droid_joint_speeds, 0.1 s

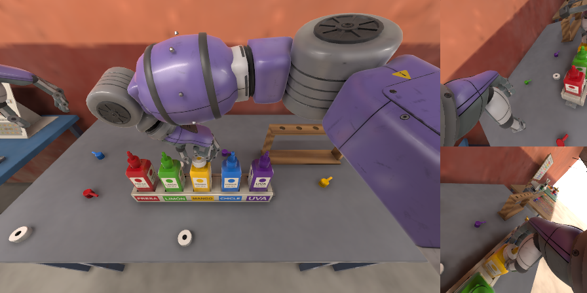R joints 130 -6 -100 88 92 -115 163, 436 58 184, 0 0 -100, 30 -95 0, 37, tips 14 20 124, 24 72 125, 6 72 125, -10 43 56. L joints 116 83 -66 88 104 -78 -23, 491 437 287, 0 0 -100, -86 50 0, 65, tips 15 -7 125, 21 -86 126, 4 -87 126, -12 -86 121. Torso joints 405. Base. Head 0 45. Camera 176 0 487, 71 0 -71, 0 -100 0

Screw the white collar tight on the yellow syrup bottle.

[0.02, 0.03, -0.01, 0.11, -0.09, 0.05, -0.13, 0.54, 0.000, 0.000, 0.000, 0.000, 0.000, 0.000, 0.000, 0.000, 0.000, 0.000, -0.015, 0.030, 0.00, 0.01, 0.00, 0.01, 0.00, 0.00, 0.00, 0.32, 0.000, 0.000, 0.000, 0.000, 0.000, 0.000, 0.000, 0.000, 0.000, 0.000, 0.000, 0.000, 0.001, 0.000, 0.000, 0.00, 0.00, 0.00]
